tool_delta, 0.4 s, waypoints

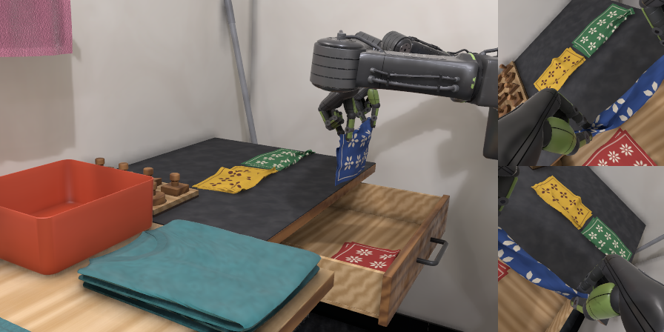R 342 281 1462, 22 96 -15, -90 26 35, 0, tips 15 38 125, 17 52 126, 7 45 63, -10 43 56, -22 42 51. L 242 281 1289, 23 96 -14, 74 -26 -62, 0, tips 17 -37 125, 21 -52 126, 7 -45 63, -10 -43 56, -22 -41 51. Base. Camera 1201, 1 27 96, 100 -2 0

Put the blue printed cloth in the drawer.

R493528629t502519493i503482492m500500500r500500500l500500500 L495471629500501500501t500482493i498518492m500500500r500500500l501501501 B500500500
